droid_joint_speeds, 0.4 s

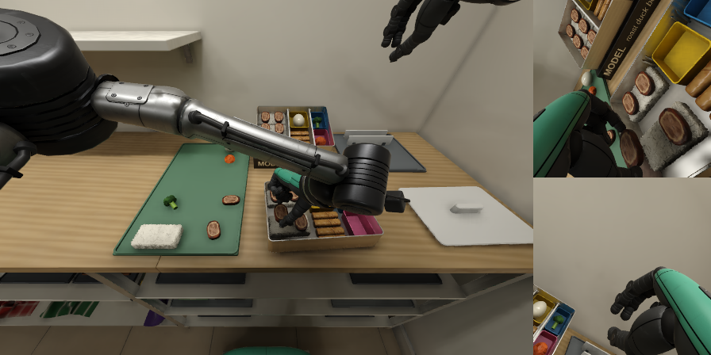R joints 143 70 -100 125 61 -68 62, 527 -221 362, 57 0 -82, 82 0 57, 14, tips 15 32 124, 24 62 126, 7 62 125, -10 40 66, -21 40 59. L joints 117 4 -102 109 73 -104 96, 401 -38 81, -1 40 -91, -100 -4 0, 31, tips 14 -13 125, 15 -73 126, 7 -44 71, -10 -41 63, -22 -39 57. Torso joints 225. Base. Head 0 34. Camera 153 -1 401, 74 0 -67, -1 -100 0

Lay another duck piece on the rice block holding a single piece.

[0.00, 0.00, 0.00, 0.00, 0.00, 0.00, 0.00, 0.84, 0.000, 0.000, 0.000, 0.000, 0.000, 0.000, 0.000, 0.000, 0.000, 0.000, 0.000, 0.000, 0.000, 0.000, 0.000, -0.11, -0.03, -0.12, 0.02, -0.15, 0.08, 0.10, 0.83, 0.000, 0.000, 0.000, 0.000, 0.000, 0.000, 0.000, 0.000, 0.000, 0.000, 0.000, 0.000, 0.000, 0.000, 0.000, 0.000, 0.000, 0.000, 0.000, 0.00, 0.00]
